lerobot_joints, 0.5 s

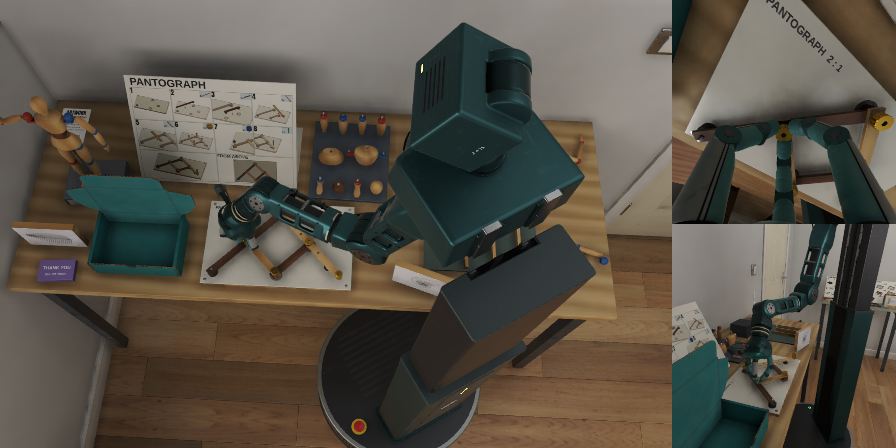R joints -34 11 79 24 -56 140, 406 267 850, 0 0 -100, -40 -92 0, 14, tips 0 -15 152, 13 8 152, -14 8 152. Torso joints 812. Base. Camera -245 355 2328, 36 -19 -92, -48 -88 0
{"j1.pos": -34.2, "j2.pos": 10.7, "j3.pos": 78.8, "j4.pos": 24.1, "j5.pos": -56.3, "j6.pos": 140.4, "grip.pos": 10, "thumb_x.pos": 0.0, "thumb_y.pos": -15.1, "thumb_z.pos": 151.7, "index_x.pos": 13.1, "index_y.pos": 7.6, "index_z.pos": 152.2, "middle_x.pos": -13.9, "middle_y.pos": 8.0, "middle_z.pos": 152.3, "t1.pos": 812.2, "forward.pos": 0.0, "left.pos": 0.0, "turn_left.pos": 0.0}

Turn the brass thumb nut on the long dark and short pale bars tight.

{"j1.pos": -35.8, "j2.pos": 10.0, "j3.pos": 79.8, "j4.pos": 17.9, "j5.pos": -53.3, "j6.pos": 151.3, "grip.pos": 0, "thumb_x.pos": 0.0, "thumb_y.pos": -2.8, "thumb_z.pos": 145.7, "index_x.pos": -3.8, "index_y.pos": -2.4, "index_z.pos": 142.2, "middle_x.pos": 3.5, "middle_y.pos": -2.2, "middle_z.pos": 142.0, "t1.pos": 812.3, "forward.pos": 0.0, "left.pos": 0.0, "turn_left.pos": 0.0}
